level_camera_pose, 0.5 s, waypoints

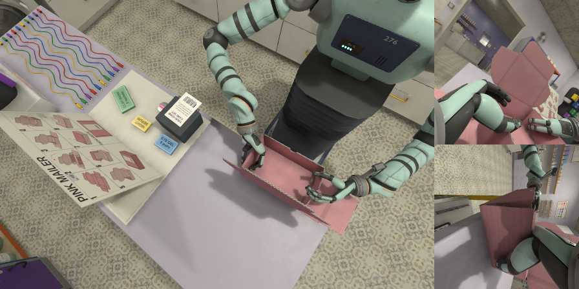R 43 714 177, -38 73 -57, 83 0 -56, 17, tips 10 24 104, 18 54 105, 3 53 105. L 229 666 106, -87 3 49, 49 7 87, 35, tips 12 -16 105, 17 -63 105, 3 -63 105. Base. Camera 1591, -8 94 33, 100 9 0
R511679294462573443583500444017t500500500i500500500m500500500 L557667276413503549549507587035t500500500i500500500m500500500 B500500500

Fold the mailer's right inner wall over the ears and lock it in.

R510682294461572442583499444018i500499500m500501500 L557668277413503549549507587039t490503499m499497500
